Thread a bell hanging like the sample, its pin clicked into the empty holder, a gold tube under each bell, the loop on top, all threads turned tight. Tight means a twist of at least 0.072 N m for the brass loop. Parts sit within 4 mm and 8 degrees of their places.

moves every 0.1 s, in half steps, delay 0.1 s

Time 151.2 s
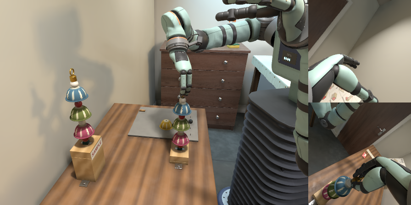C526 R520558386500600500507500400008t512528604i520547605m505549606e545537472 L524500326402499520518534592081t513510603i518411604m503410605e593579338

R502504503
R504500502500506500500
R503498501500516500500
R501498502500534500500
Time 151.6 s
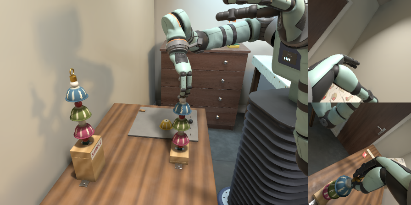C526 R520558386500600500503500400008t512528604i520547605m505549605e545538473 L525500326402499520518534592081t513510603i518411604m503410605e593579338

R501498502500554500500
R503498501500572500500
R503498501501586502500e497482506
R503498501500592500500
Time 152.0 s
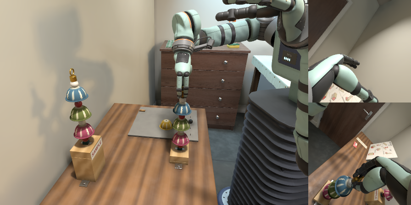C526 R520559386500600500459501409007t511528604i520547605m505549605e545535476 L525500326402499520518534592081t513510603i518411604m503410605e593579338

R504498500500592500500
R503498498500592500500
R502498499500592500500t504511496m500494497
R500498500500592500500
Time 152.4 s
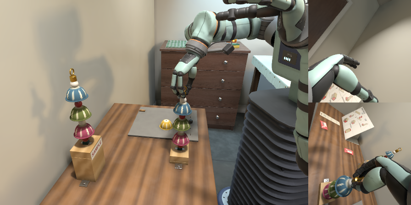C526 R520559386501600500410500456007t511528604i520547605m505549605e544526469 L525500326402499520518534592081t513510603i518411604m503410605e593579338

R502498499501590502500
R503498501503586501500
R503496501502576499500
R503496501500554500500
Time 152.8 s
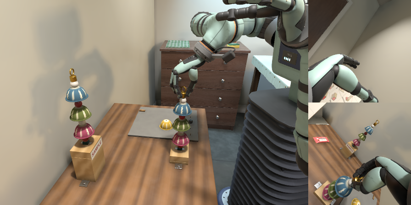C526 R520559386500600500402500521007t513528604i520547605m505548605e548515454 L525500326402499520518534592081t513510603i518411604m503410605e593579338

R503496501500534500500
R502496503500516500500
hold
hold
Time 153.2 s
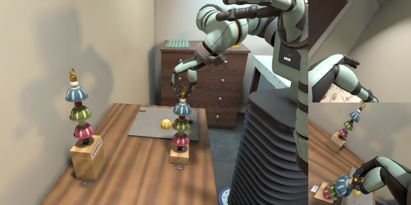C526 R520559385500600500409500542007t513528604i520547605m505548605e550512451 L524500326402499520518534592081t513510603i518411604m503410605e593579338

hold
R503498501500504500500t502509498i499496499m500496499
Rt501503499i500499499m500499499
R502496503500492500500t500499500i500501500m500501500
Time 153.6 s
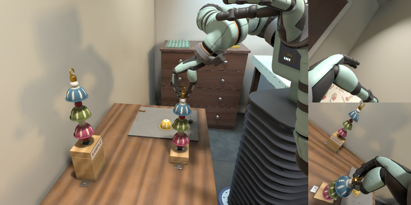C526 R520559385500600500410500543008t513527604i520548605m505549605e551512450 L525500326402499520518534592081t513510603i518411604m503410605e593579338

R503496505500472500500t500499500i500501500m500501500
R503498505500444500500t500498500i500502500m500502500e479546549
R503498505499420498500t500498500i500502500m500502500
R501498506499406498500t500496500i500506500m500506500
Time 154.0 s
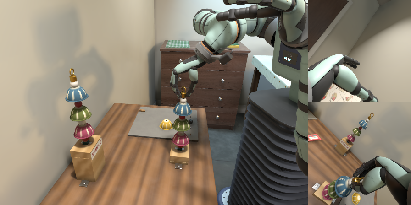C526 R520558386501600500400501505013t513525604i521550605m505551605e546520460 L525500326402499520518534592081t513510603i518411604m503410605e594579338

R501498506500400500500t500496500i499506500
R500496504498400501500t500498500
R502496503497400499500
R500498504497398499500t500501500i500501500
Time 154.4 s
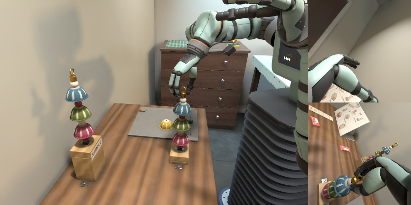C526 R520558386500600501424501436021t513522604i520556605m505556605e544531474 L525500326402499520518534592081t513510603i518411604m503410605e594579338

R500496504497398499500
R499496503499400498500
R499496503499400498500
R501498502497400499500
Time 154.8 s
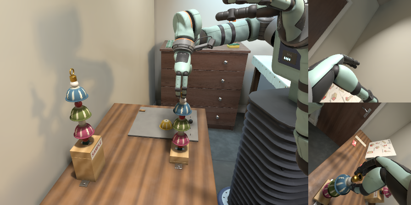C526 R520558387501600501489501401021t513523604i520556605m505556605e545536474 L524500326402500520518534592081t513510603i518411604m503410605e594579338

R502498499498404501500
R502496499498418501500
R503496501498436501500t500503500i500497500m500497500
R504496502500458500500t500505500i500495500m500495500
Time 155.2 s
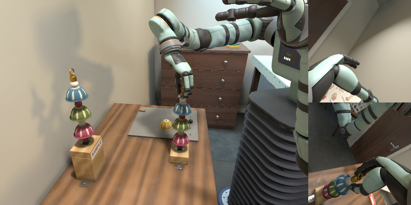C526 R519558386500600500549499413020t513523604i520556605m505556605e547533462 L524500326402500520518534592081t513510603i518411604m503410605e594579338

R502496503500478500500i500495500m500495500
R502496503501496502500t500504500i500494500m500495500
R502498503501514502500t500504500i500494500m500495500
R502498503501536502500t500499500i500499500m500495500
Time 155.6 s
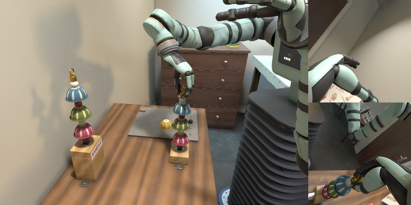C526 R519558386500600500554500416011t513527605i520550606m505550606e547532461 L525500326402499520518534592081t513510603i518411604m503410605e594579338

R503496505500556500500t500501499i500498499m500499499
R503496505500576500500t501506498i499496498m500498498e496528558
R505498504500590500500t502511497i499494498m500498498
R505496501500594500500t502512496i499494498m500496498
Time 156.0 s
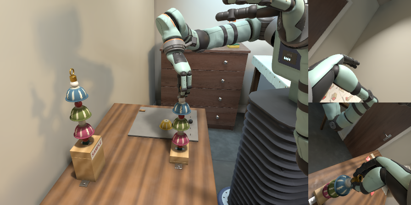C526 R519558387500600501511501401009t512527604i520549605m505549605e546536469 L524500326402499520518534592081t513510603i518411604m503410605e594579338

R505496501498596501500t502511497
R505496501498596501500
R503496501499596498500i498494498e495472491
R503496501499598498500
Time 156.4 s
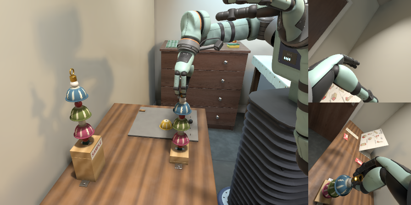C526 R520558387501600501435501424007t512529604i521549605m505549605e544532476 L525500326402499520518534592081t513510603i518411604m503410605e593579338

R504496500500596500500
R504496500501596502500
R503496501501596502500
R503496498500590500500
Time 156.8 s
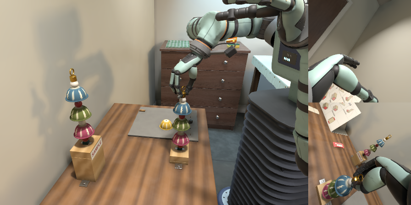C526 R520558387500600500401500486007t512529604i520549605m505549605e545521465 L525500326402499520518534592081t513510603i518411604m503410605e593579338

R503496498502580499500
R503494501502558499500
R502494503501536502500t502507498i499495499m500497499
R502496503500520500500t501503500i500498500m500499500
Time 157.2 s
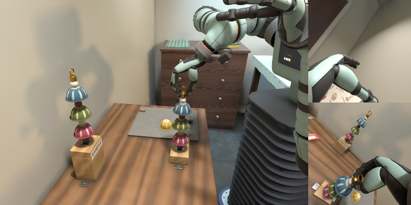C526 R520558386500600500405500531008t512529604i520549605m505549605e549513454 L524500326402499520518534592081t513510603i518411604m503410605e593579338

R504496502500508500500t500499500i500501500m500501500
R504496502500492500500t500499500m500501500
R504496502500472500500t500498499i500502499m500502499
R502496503502446499500t500498500i500503500m500503500
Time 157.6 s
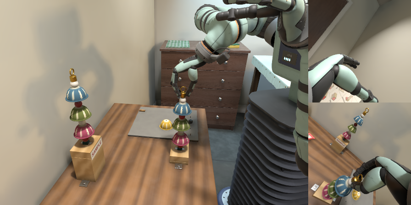C526 R520558386500600500403500525011t512527604i521551606m505550605e548514456 L525500326402499520518534592081t513510603i518411604m503410605e593579338

R501496506499422498500t500496500i500504500m500505500e480560562
R501498506499410498500m500504500
R501498506498406501500t500498500i500503500m500503500
R500498504498404501500
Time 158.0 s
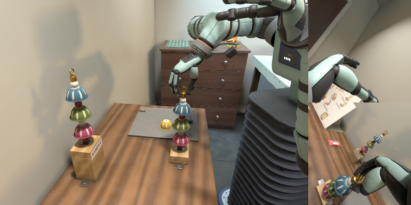C526 R520558387500600501408501462019t512523604i521555606m505555605e544526470 L525500326402500520518534592081t513510603i518411604m503410605e594579338

R499498503500402500500
R501498502499404498500
R501498502497404499500
R499498503497404499500
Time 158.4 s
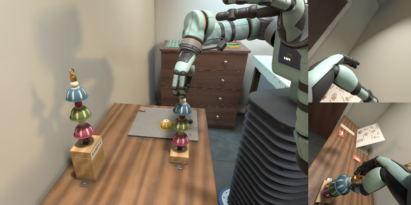C526 R520558387500600501457501410020t512523604i521556606m505555605e544534477 L525500326402500520518534592081t513510603i518411604m503410605e594579338

R499498503499404498500e505522472
R500496500499404498500
R500498500499406498500
R502496499498420501500
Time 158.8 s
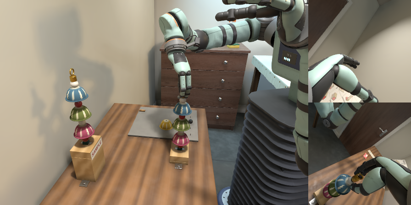C526 R519558387501600501527500404020t512523604i521556606m505555605e546536468 L524500326402500520518534592081t513510603i518411604m503410605e593579338

R503496501498438501500t501502500i499496500m500498500
R504496502501460502500t501505500i499494500m500495500
R504498502501478502500
R502496503500498500500i500494499m500495500
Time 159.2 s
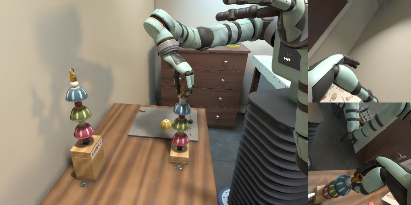C526 R520558387500600500558500418012t513527604i520552606m505552605e547532459 L525500326402499520518534592081t513510603i518411604m503410605e593579338

R502496503500514500500t500504500i500494499m500495500
R502498503501536502500t500499500i500499500m500499500
R502498503501558502500t500504499i499498499m500499499
R505496504500576500500t501509497i499497498m500498498
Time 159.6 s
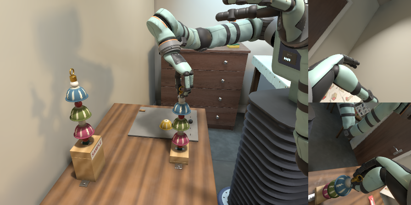C526 R519558387500600501535501406011t512526605i520549606m505550605e546535466 L524500326402499520518534592081t513510603i518411604m503410605e593579338

R505496504500590500500t502512496i499495498m500496498
R504496502498596501500e497502548
R504496502498594501500m500495498
R505496501497594499500
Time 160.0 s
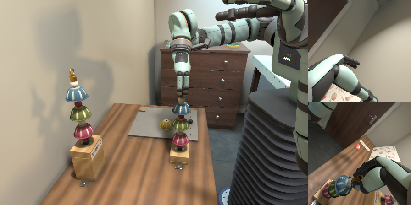C526 R520558387500600501467501406008t513529604i520549605m506550605e545535477 L524500326402499520518534592081t513510603i518411604m503410605e594579338

R504496500500596500500
R504496500500598500500
R504496500500596500500
R503496501500596500500
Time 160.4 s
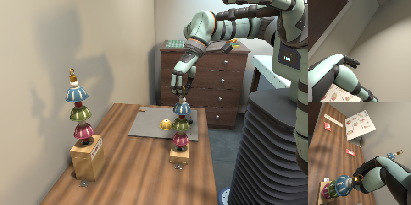C526 R520559387500600500412500452008t513529604i520549605m506550605e544525472 L524500326402499520518534592081t513510603i518411604m503410605e594579338

R502494499500596500500
R503494498500590500500
R504494500503580501500
R504494502503558501500
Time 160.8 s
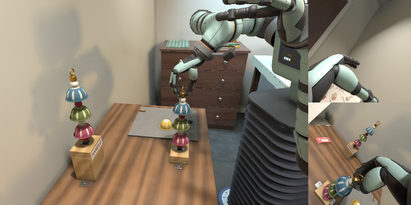C526 R520558386500600500401500517008t513529604i520549605m506550605e547514458 L524500326402499520518534592081t513510603i518411604m503410605e593579338

R504494502500534500500
R502494503500516500500
hold
hold
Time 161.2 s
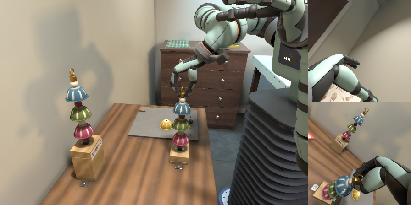C526 R520558386500600500405500532008t513529604i520549605m506550605e549511454 L524500326402500520518534592081t513510603i518411604m503410605e593579338

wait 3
R504494502
R505494501
hold
hold
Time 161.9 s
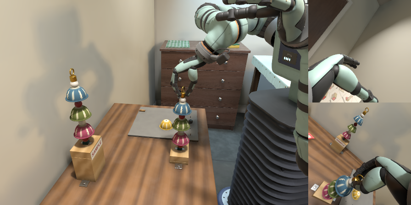C526 R520558386500600500405500532008t513529604i520549605m506550605e549511453 L524500326402499520518534592081t513510603i518411604m503410605e593579338

hold
R502494503500504500500t501504499i499497499m500497499
R502494503500506500500t499500500i500499500m500499500
R504494502500492500500t500499500i500501500m500501500e496514509
R503494505500472500500t500499500i500502500m500502500
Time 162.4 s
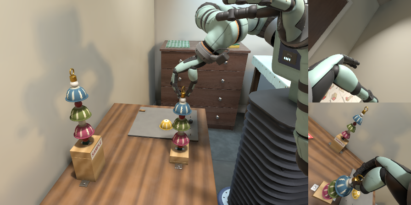C526 R520558386500600500406500533010t513527604i520550605m506550605e549512454 L524500326402499520518534592081t513510603i518411604m503410605e593579338

R503496505499446498500t500498500i500503500m500503500
R503496505499422498500t500498500i500503500m500503500
R501498506500410500500t500497500i500503500m500503500
R500498504498406501500t500499500
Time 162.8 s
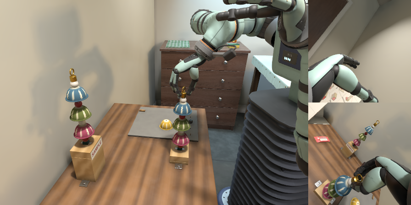C526 R521558386501600501401501487015t513525604i520553605m506554605e545522466 L525500326402499520518534592081t513510603i518411604m503410605e593579338

R500498504497404499500
R500498504499402498500t500499500i500501500m500501500
R500498504500402500500i500501500
R501498502497404499500
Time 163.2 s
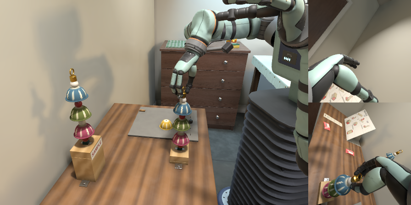C526 R520558387500600501428501431018t513524604i520555605m506555605e544530475 L525500326402500520518534592081t513510603i518411604m503410605e593579338

R501498502497404499500
R499498503499404498500e507524471
R500498500499402498500
R502498499499404498500
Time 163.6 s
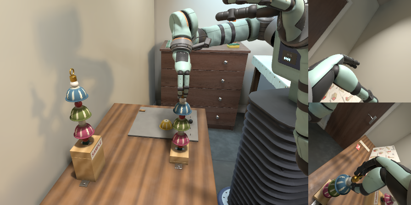C526 R520558387500600501502501400019t513524604i520556605m506556605e545536472 L524500326402500520518534592081t513510603i518411604m503410605e594579338

R503496501498420501500
R503496501498438501500t500502500i500497500m500497500
R503496501501460502500t500504500i500495500m500495500
R504496502501478502500i500495500m500495500
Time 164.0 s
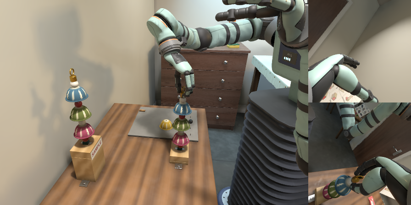C526 R520558387501600500554499416017t513524604i520554605m506554605e547532460 L524500326402500520518534592081t513510603i518411604m503410605e594579338

R502496503501496502500t500504500i500494500m500494500
R502498503500514500500t500504501i500494500m500494500
R502498503500538500500t500501500i499499500m500499500
R503498505500558500500t501505498i499498498m499498498
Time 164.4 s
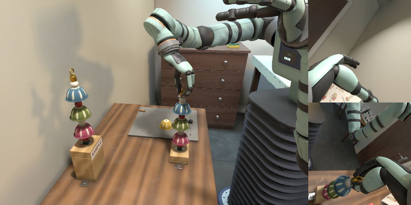C526 R520558387501600500552500415010t513526605i521549606m506549606e546533463 L525500326402499520518534592081t513510603i518411604m503410605e594579338

R503496505500576500500t501510496i499497498m499497497
R504496502500590500500t502511496i499496498m499495497
R504496502500596500500
R505494501498598501500i499495498m500495498e495486532
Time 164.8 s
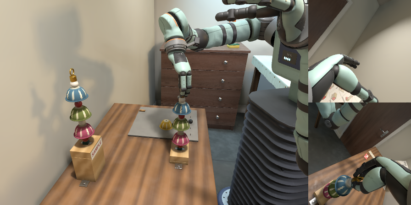C526 R520558387501600501494501400008t513529604i520549605m505550605e545535476 L524500326402499520518534592081t513510603i518411604m503410605e594579338

R505494501498598501500
R504494500500596500500t501509497
R504494500500596500500
R504494500500598500500
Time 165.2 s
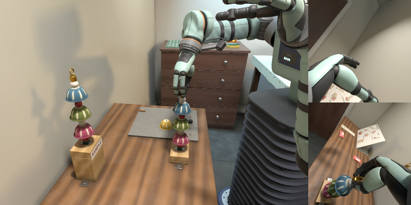C526 R520558387501600501429501430008t513528604i520549605m505550605e544527475 L524500326402499520518534592081t513510603i518411604m503410605e593579338

R503494501500598500500
R503494498501598502500
R503494498501592502500
R503494501501582502500
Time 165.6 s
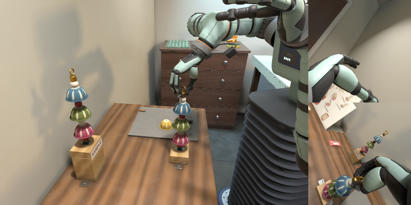C526 R521558386500600500400500496008t513529604i520549605m505550605e546515461 L524500326402499520518534592081t513510603i518411604m503410605e593579338

R503494501502558499500
R503494501502534499500t501507498i499497499m500496498
R502494503500520500500t500502500i500499500m500499500
Rt500499500i500501500m500501500
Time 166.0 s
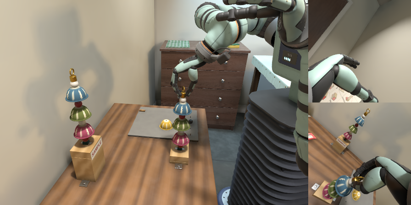C526 R520558386500600500406500534008t512528604i520549605m505550605e550510453 L524500326402499520518534592081t513510603i518411604m503410605e593579338

R504494502500492500500t500499500i500501500m500501500e496516505
R504496502500472500500t500499500i500502500m500502500
R502496503500444500500t500498500i500502500m500502500
R503498505500422500500t500497500i500503500m500503500
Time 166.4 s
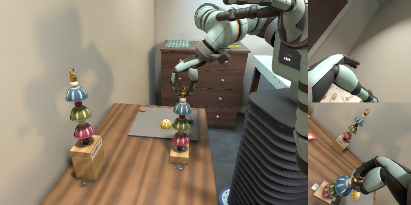C526 R521558386500600500402500521012t512526604i521551605m505552605e547514458 L525500326402499520518534592081t513510603i518411604m503410605e593579338

R501498506500410500500
R501498506499404498500t500499500
R500498504499402498500i500501500m500502500
R499498503497402499500i500501500
